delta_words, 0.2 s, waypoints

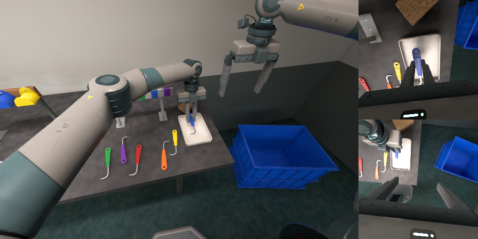R 222 300 440, 0 100 0, 99 0 16, 128. L 60 531 519, 4 98 -17, 98 0 22, 21. Camera 591, 0 72 70, 100 0 0

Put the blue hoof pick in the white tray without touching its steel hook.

R right 0 tipaway 0 L down 16 near 1 tipaway 0 close 21
